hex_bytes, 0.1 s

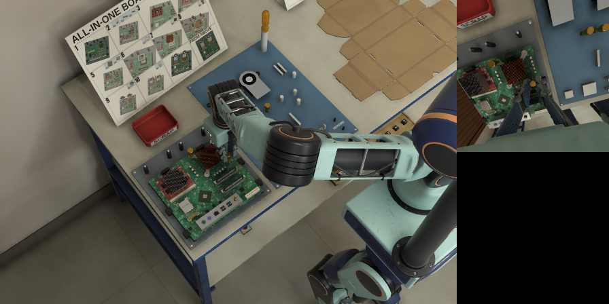R -27 1449 762, 0 100 1, 82 -1 57, 15. Base. Camera 1521, -2 88 47, 100 2 0

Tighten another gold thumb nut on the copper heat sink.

800800800800800800FFF800800800
